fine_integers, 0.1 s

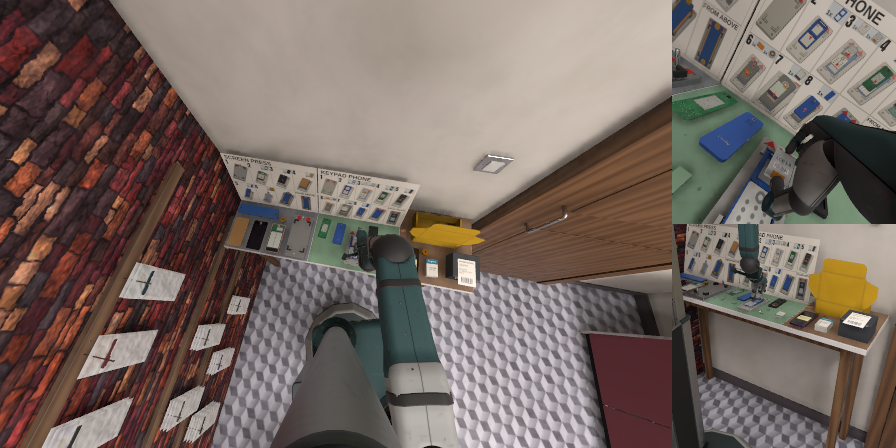R 67 535 35, -15 13 -98, 27 96 9, 24, tips 17 20 107, 16 73 108, 6 44 65. Base. Head 85 69. Camera -56 230 1077, 3 36 -93, 100 -8 0
6720,53500,3462,-3892,-29429,-1673,2398,1667,1962,10656,1641,7347,10778,644,4372,6532,0,0,0,14885,11999

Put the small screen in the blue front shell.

6638,53796,2637,-3852,-29451,-1345,899,1658,2205,10558,1677,6937,10666,642,4373,6523,16,0,4,14864,11999
